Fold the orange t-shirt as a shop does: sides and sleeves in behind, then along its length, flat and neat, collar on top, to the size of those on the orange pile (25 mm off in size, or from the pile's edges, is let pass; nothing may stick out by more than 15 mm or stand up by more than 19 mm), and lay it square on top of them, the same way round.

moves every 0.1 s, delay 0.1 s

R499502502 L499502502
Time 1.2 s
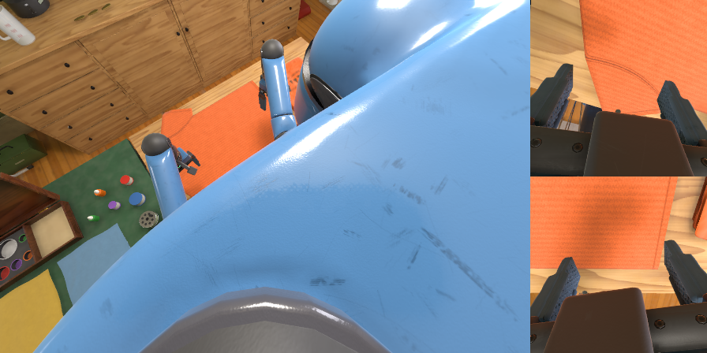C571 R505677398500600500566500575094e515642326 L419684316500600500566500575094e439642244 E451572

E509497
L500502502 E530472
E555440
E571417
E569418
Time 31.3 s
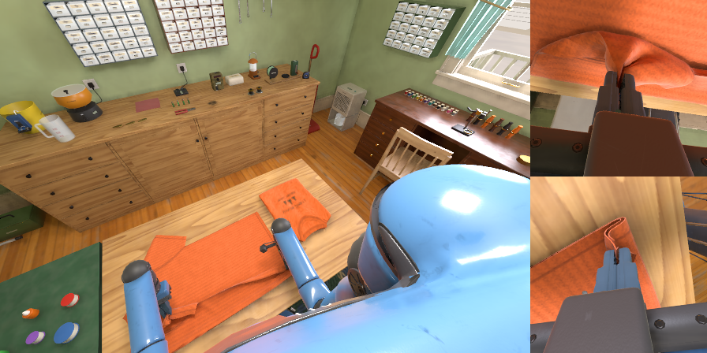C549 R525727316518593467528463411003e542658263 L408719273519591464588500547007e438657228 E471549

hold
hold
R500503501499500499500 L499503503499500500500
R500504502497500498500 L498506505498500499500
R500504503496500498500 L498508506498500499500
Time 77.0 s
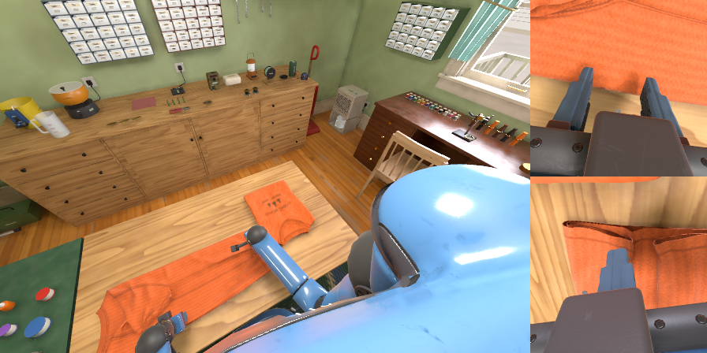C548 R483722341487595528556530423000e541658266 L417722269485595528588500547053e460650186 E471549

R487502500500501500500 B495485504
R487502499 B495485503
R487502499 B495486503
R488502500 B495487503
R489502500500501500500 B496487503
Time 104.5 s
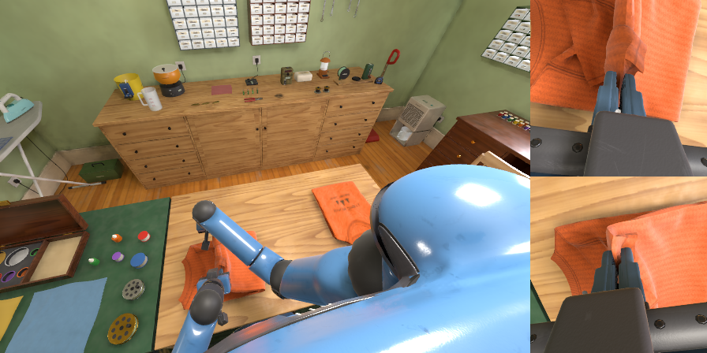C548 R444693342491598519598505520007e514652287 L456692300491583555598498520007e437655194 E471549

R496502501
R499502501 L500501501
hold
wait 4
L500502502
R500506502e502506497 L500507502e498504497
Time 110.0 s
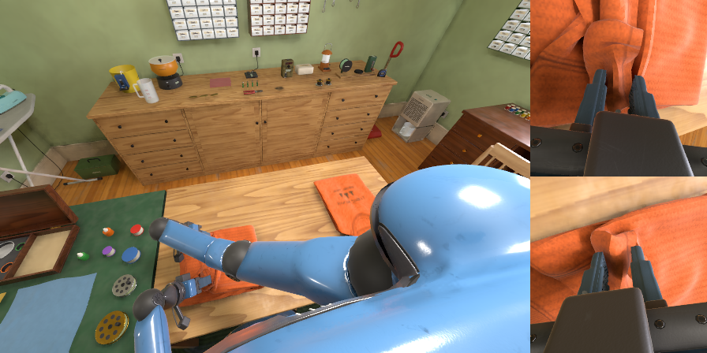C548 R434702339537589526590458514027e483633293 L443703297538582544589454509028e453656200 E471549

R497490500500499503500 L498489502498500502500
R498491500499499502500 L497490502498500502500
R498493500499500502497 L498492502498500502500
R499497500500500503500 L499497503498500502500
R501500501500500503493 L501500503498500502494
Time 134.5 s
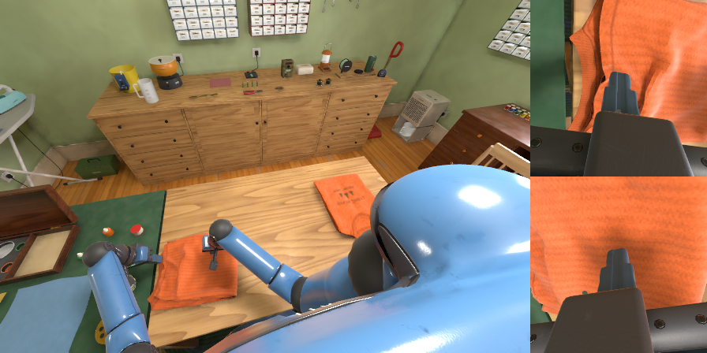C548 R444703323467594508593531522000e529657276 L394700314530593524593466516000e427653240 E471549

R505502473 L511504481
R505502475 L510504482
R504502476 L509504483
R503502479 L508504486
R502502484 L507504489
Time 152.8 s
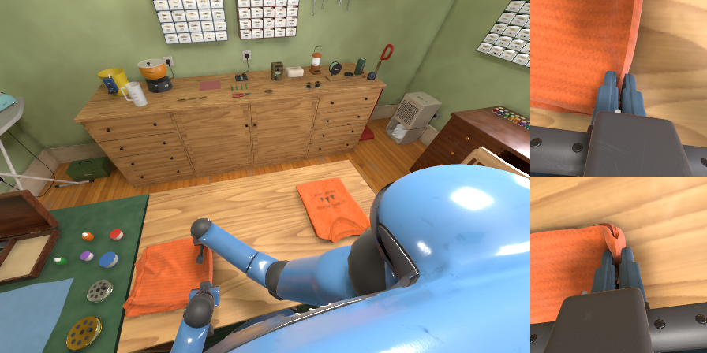C548 R436714338487597519599511513007e511651287 L444713293484588545599511513008e440653190 E471549

R500481501e504482496 L500480501e497478494
R500482501e504482496 L500482502e497478494
R500482502e505482496 L500482502e497478495
R500482502e505482496 L500482502e497478494
R500483502e505482496 L500482501e497478494
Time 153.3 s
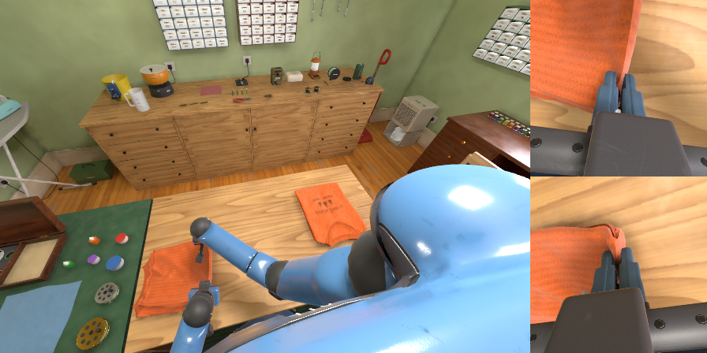C548 R436712338487597519599511513007e511651287 L444712294484588545599511513008e440654191 E471549

R500485501e504482496 L500484501e497478494
R500491501e504484496 L500490501e497480495
hold
hold
R500502502
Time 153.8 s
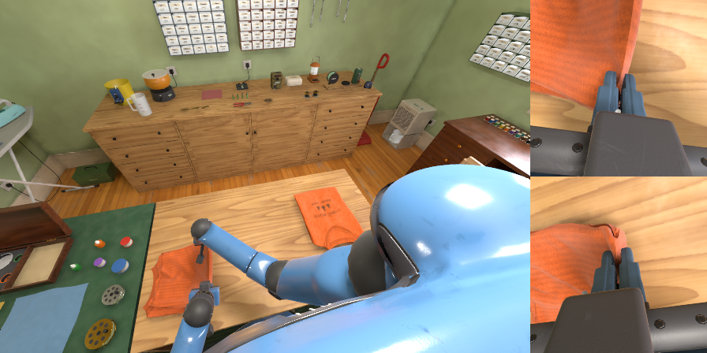C548 R436715339487597519599511513007e510651287 L444714294484588545598511513008e440654191 E471549

hold
hold
hold
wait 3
R500501502
R498498502 L499498501
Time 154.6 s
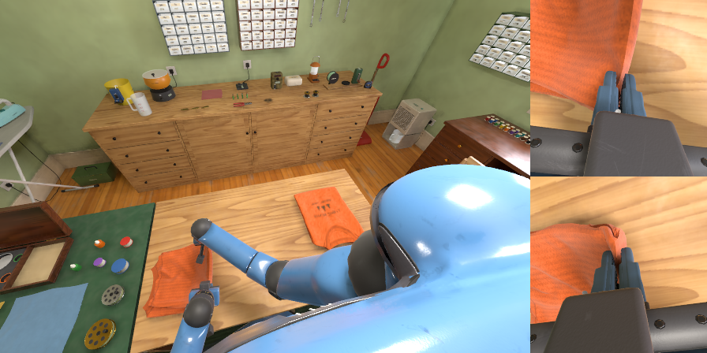C548 R436714338487597519599511513007e511651287 L444714294484588545599511513008e440654191 E471549

R497494501500500501500 L497494501500500501500
R495492501500500502500 L496491501
R495491502499500502500 L495490501500499502500
R495490502499500503500 L495490502500500503500
R494489502500500503500 L495489502500500503500
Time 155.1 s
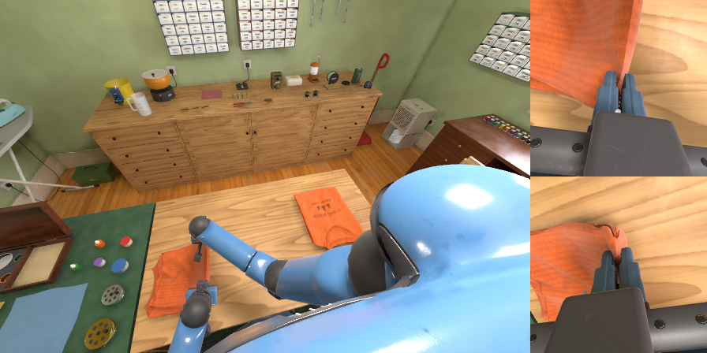C548 R434710339484597518598513513007e510651287 L442709294482587545598513514008e441653190 E471549

R494488502500500503500 L494487502499500503500
R493487502499500503500 L493486502499500503500
R494486502499500503500 L493485502499500503500
R493484503500500503500 L494485502499500503500
R493484503500500503500 L494484503500500504500
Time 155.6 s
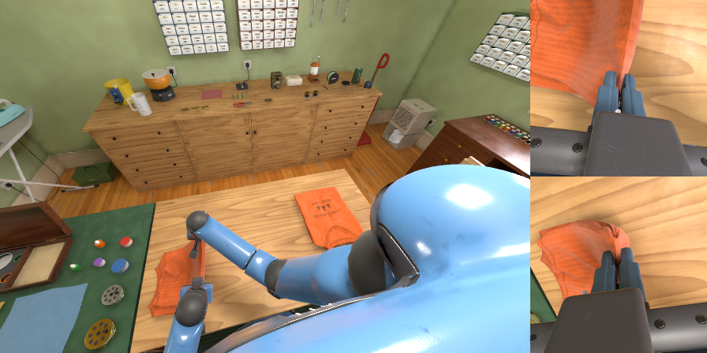C548 R431701339479596518597519513007e510651288 L438700294477587544597519513008e441653190 E471549

R492483503499500504500 L493483503499500504500
R492482503499500504500 L493482502499500504500
R493482503499500504500 L493481503499500504500
R493481503499500505500 L493480503499500505500
R493480504500500505500 L493480504499500505500
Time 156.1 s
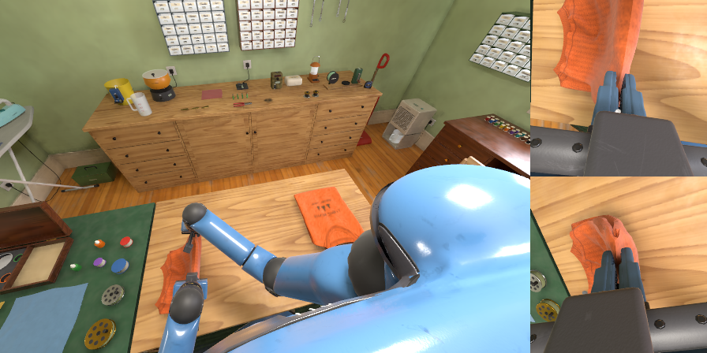C548 R427690339472594517596526513007e509650289 L434690294471585543596526513008e442654192 E471549

R493479504500500505500 L493479504499500505500
R493478504499500505500 L493478504499500505500
R493477505499500505500 L493477504499500505500
R493477505499501505500 L492476505499500505500
R494477506499501505500 L492476505499501506500
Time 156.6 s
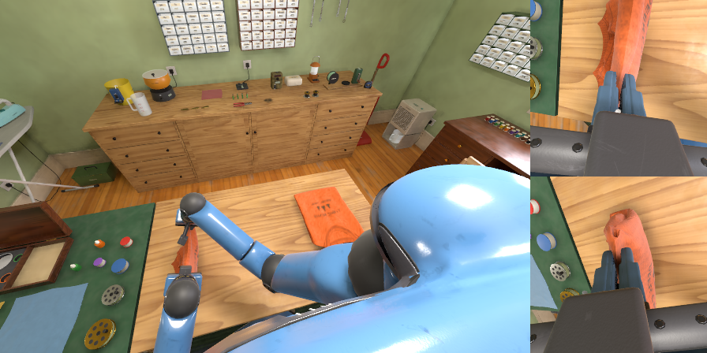C548 R423677341463591516593535512007e507649291 L430677296463583542593535512008e442655197 E471549

R495476506499501505500 L493476505499501506500
R495477506499501506500 L494477506499501506500
R497478507499502506500 L494478507499502505500
R499480508500502505500 L495479508500502505500
R501481510500503504500 L497481509500502505500
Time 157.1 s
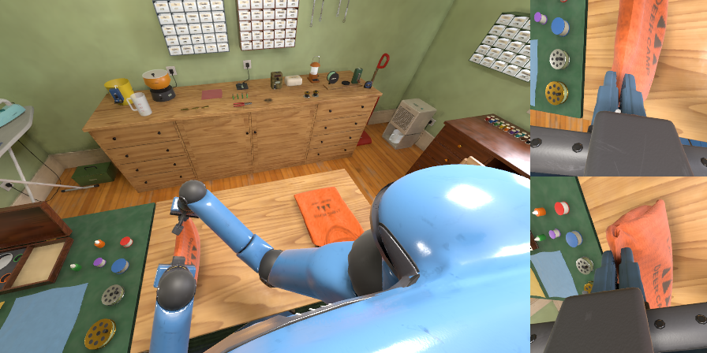C548 R420663343454588516589545509007e505648294 L426663298456579543589544509007e443657205 E471549

R504482511499505505500 L498481510499504505500
R507482512499506505500 L499481511499506505500
R511484512500507504500 L499483511500507505500
R513485512500508504500 L500486511500508504500
R513489511500508504500 L500490510500509503500
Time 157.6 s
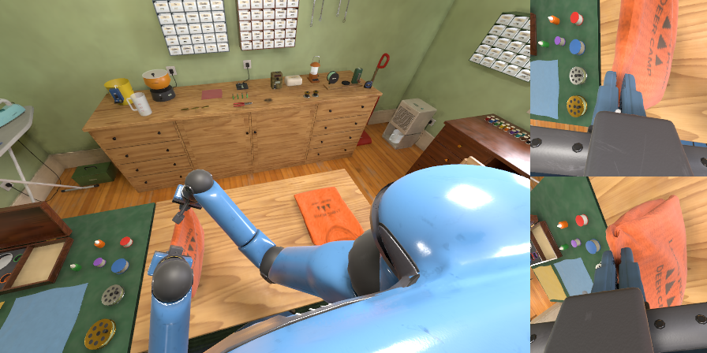C548 R424653349449584521585552499007e506647296 L425652303454575547585552500007e444658214 E471549

R514493509500509503500 L501492510500509503500
R516497508500509502500 L502495509500509503500
R518499507500509502500 L503498508500509502500
R520500507500510502500 L505500508500509502500
R522500506500511501500 L506499509501510502500
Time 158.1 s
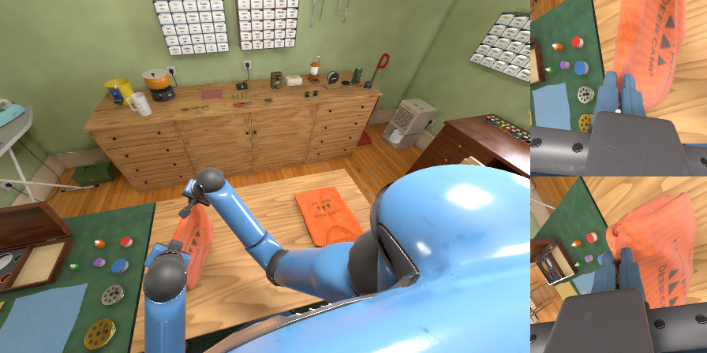C548 R433649352449581530581556485007e510649294 L426648307460573555582556486007e444658216 E471549

R523499506501511501500 L508500509500511501500
R523500505501510501500 L508500509500511501500
R523501505500510501500 L508500509500511501500
R524501505500511501500 L508500509501510501500
R524501504500511501500 L509500510501510501500
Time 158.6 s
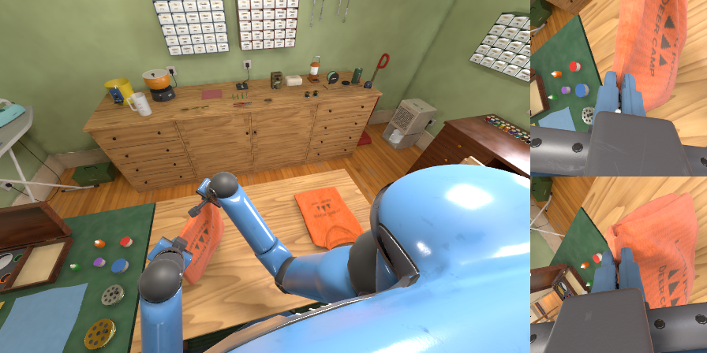C548 R446648354455580540576558470007e517652290 L430648311470572563576558470007e444658216 E471549

R523501503500510501500 L509501509500510501500
R521502502500510500500 L508501508500510501500
R520502502500509500500 L508501508500509501500
R519502501500509500500 L507501508500509501500
R519501501501509500500 L507501508500509500500
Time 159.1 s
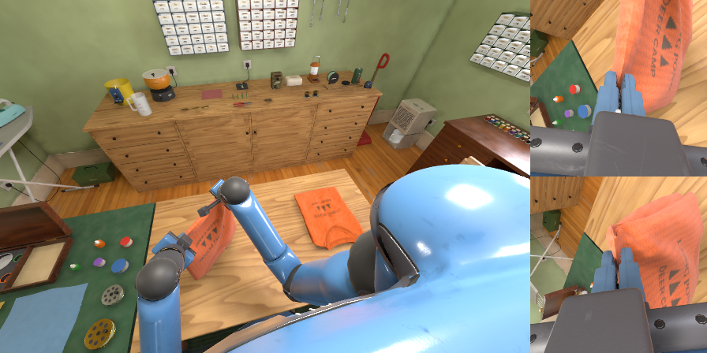C548 R458648355462579548568559456007e522655286 L435647315481571568568559457007e444658216 E471549

R519502500501508500500 L508502507500508500500
R518502500500508500500 L508501507501508500500
R517502500500508501500 L507501507501508501500
R516502500500508501500 L507501507500507501500
R516502499500508500500 L507501506500507500500
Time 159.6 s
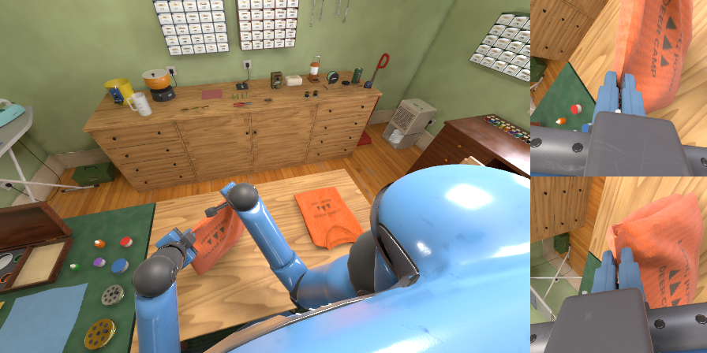C548 R468648354469578554560560447007e527656282 L439647318491570571560560447007e444658217 E471549

R515501499500507499500 L507502506500507500500
R513501499500506500500 L507502506500507500500
R513502499500506500500 L506501505500506500500
R512502499500506500500 L506501505500505500500
R511502499500505500500 L506501505500505500500
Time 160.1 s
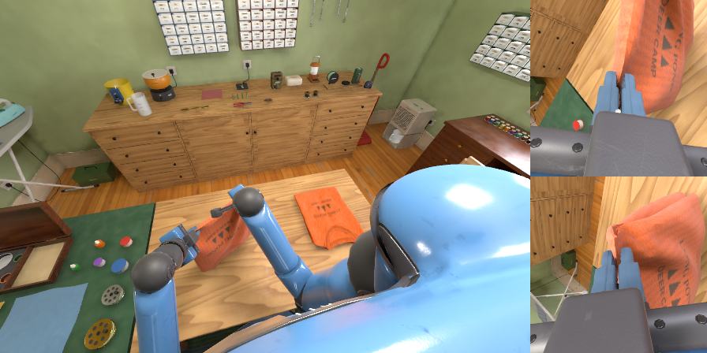C548 R476648352477578558553560440007e530657278 L442647321500570571553560441007e444658219 E471549

R510502500500505500500 L505501505500505500500
R510501500500505500500 L505502504500505501500
R508501500500504500500 L505502504500504501500
R507502500500503500500 L504501504500503500500
R505502500500502500500
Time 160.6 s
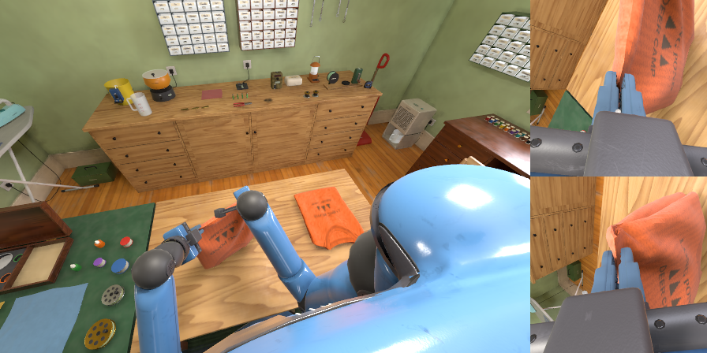C548 R480648351482578560548560436007e532657276 L445647322506570571548561436007e444658220 E471549

L501502502
hold
R500502502
hold
hold
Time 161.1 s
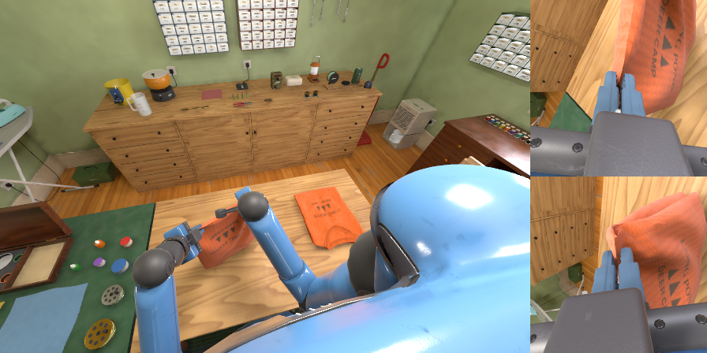C548 R481648350482578560547560435007e533657275 L445647322506570571547561436007e444658221 E471549

L500500502
hold
hold
hold
hold
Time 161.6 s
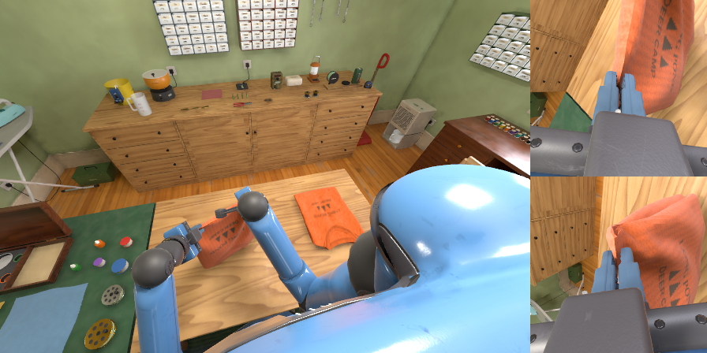C548 R481648350482578560547560435007e533657275 L445647322506570571547561436007e444658221 E471549

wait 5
B499498499
B498493496
B495488492
B493482488
B490477485
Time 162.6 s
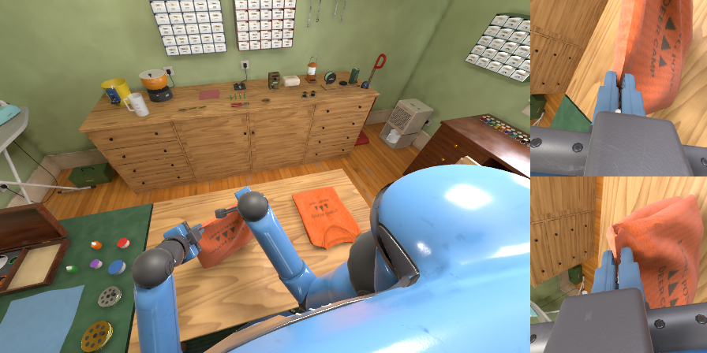C548 R482648351483578560547560435007e534657276 L446647323507570571548560436007e446658221 E471549

B489472483
B487468480
B485465477
B484462475
B483459473
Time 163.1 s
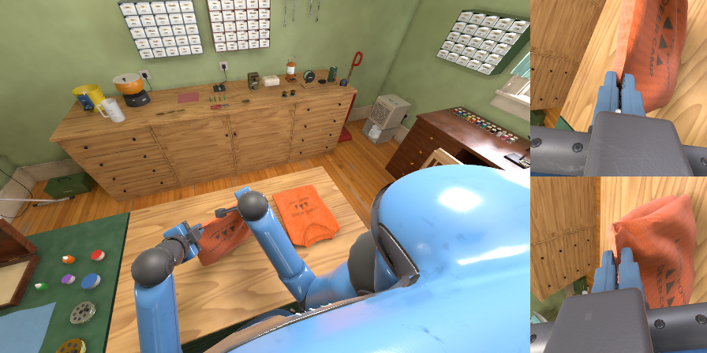C548 R481648351482578560547560435007e532657276 L445647323507570571547561436007e444658222 E471549

B482457472
B481456471
B481455471
B481455471
B481455471
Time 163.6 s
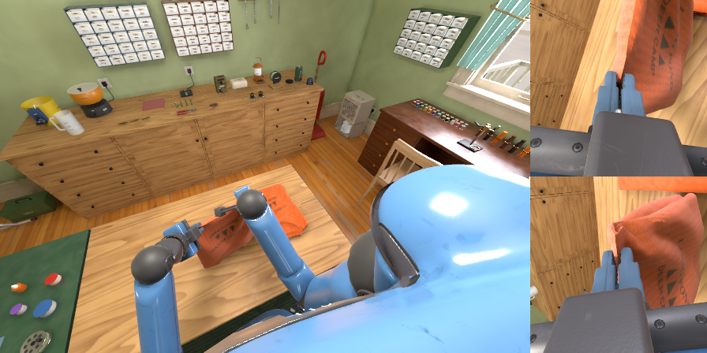C548 R480648353482578560547560435007e530657280 L443647325506570571547561436007e442658226 E471549

B481456471
B481458472
B483460474
B484463476
B486466479
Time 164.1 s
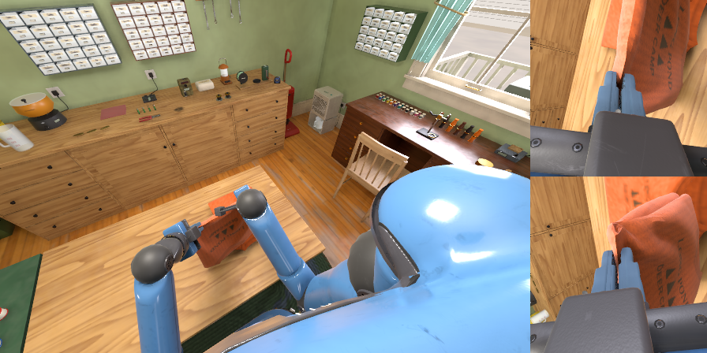C548 R480648353482578560547560435007e529657279 L443647325506570571547561436007e442658225 E471549

B488471481
B490475484
B491480487
B494484490
B496490493
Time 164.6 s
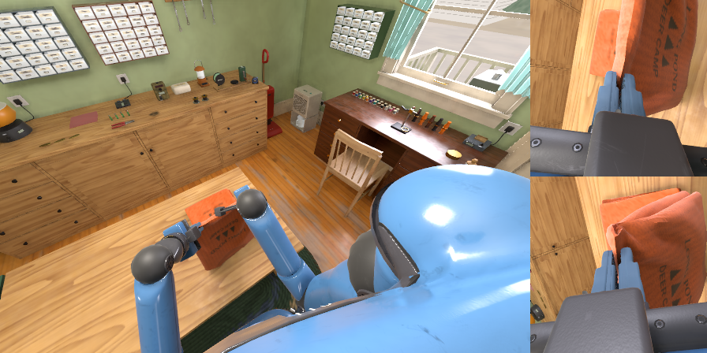C548 R479648353482578560547560435007e529657278 L443647325506570571547561436007e441658224 E471549

B498495497
hold
hold
hold
hold
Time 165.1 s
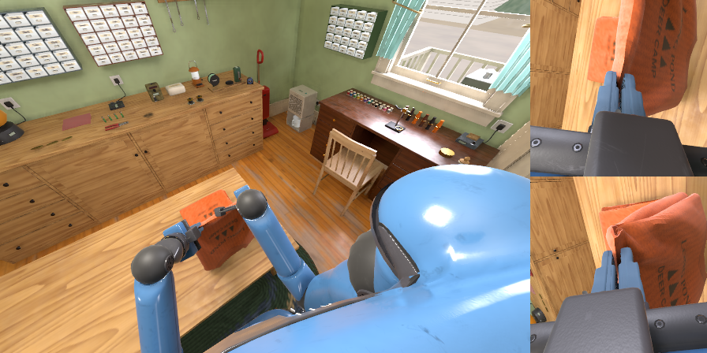C548 R480648353482578560547560435007e530657279 L443647325506570571547561436007e442658225 E471549

hold
L500501501
hold
hold
hold
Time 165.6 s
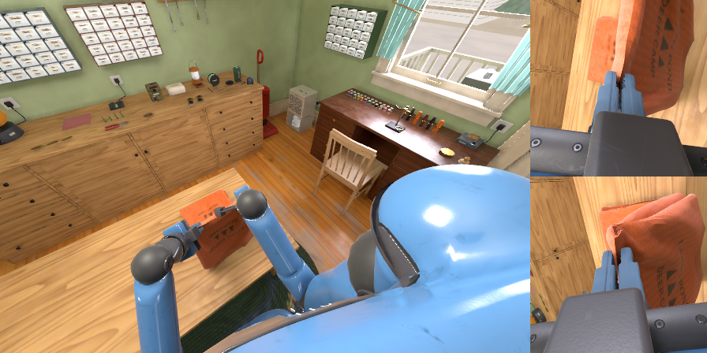C548 R480648353482578560547560435007e529657279 L443647325506570571547561436007e442658225 E471549

hold
hold
hold
hold
hold
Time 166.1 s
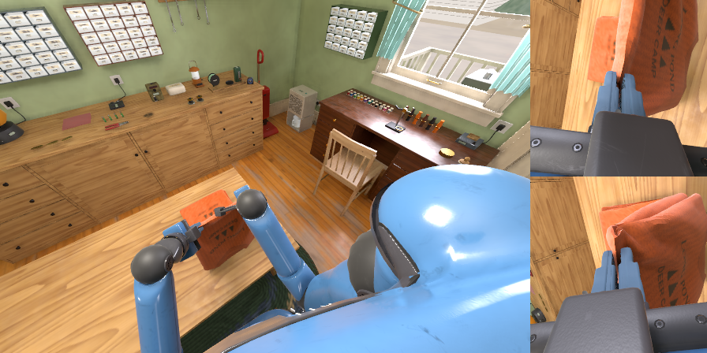C548 R480648353482578560547560435007e530657279 L443647325506570571547561436007e442658225 E471549

hold
hold
hold
hold
hold
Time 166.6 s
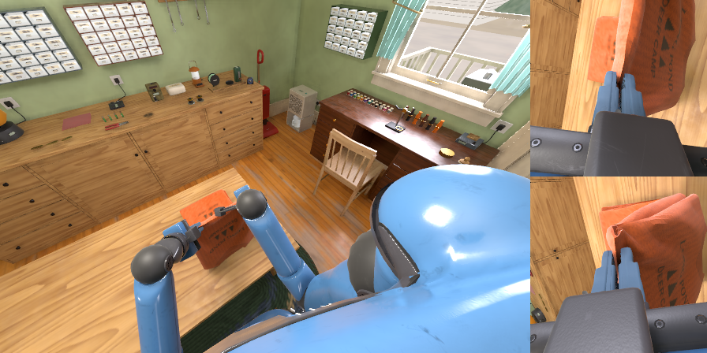C548 R480648353482578560547560435007e530657279 L443647325506570571547561436007e442658225 E471549

hold
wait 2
R499503501 L499504501
R499505501 L500507501499500500500
R499507501 L500508500
R500508501 L500508500
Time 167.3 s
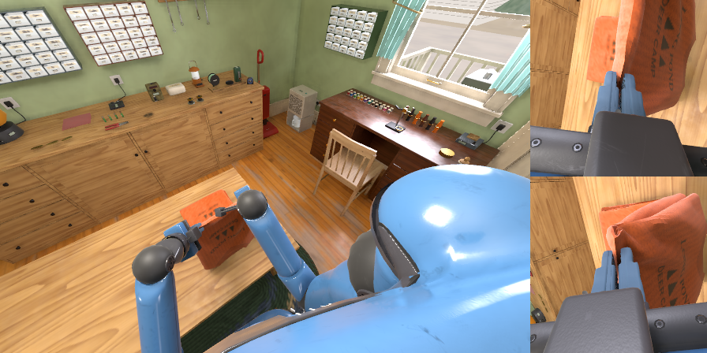C548 R480649353482578560547560435007e530657278 L444648325506570571547560436007e442658224 E471549

R500509501499500499500 L500509501
R499509501 L500509502499501499500
R499510501 L500510502
R499511501499500500500 L499511502499500500500
R498510502 L498511502
